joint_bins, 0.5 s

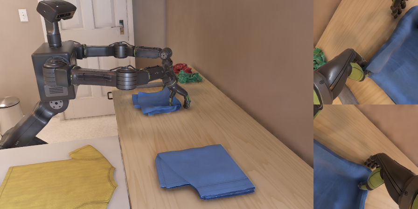R joints 88 21 -98 69 66 -62 56, 636 -96 799, -11 0 -99, 99 1 -11, 64, tips 15 7 124, 21 86 126, 4 86 126, -13 87 121, -28 89 109. L joints 86 11 -85 44 80 -82 22, 614 108 818, -45 9 -89, -87 16 46, 3, tips 14 -32 124, 22 -49 125, 4 -50 127, -13 -48 122, -28 -49 109. Torso joints 307. Base. Camera 280 -1423 1423, 16 90 -41, 98 -18 -2

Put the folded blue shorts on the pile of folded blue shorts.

128 128 128 128 128 128 128 173 128 128 128 128 128 128 128 128 128 128 128 128 128 128 128 128 144 128 160 118 139 156 180 125 183 141 129 79 136 127 91 133 128 100 128 127 99 129 128 128 128 128
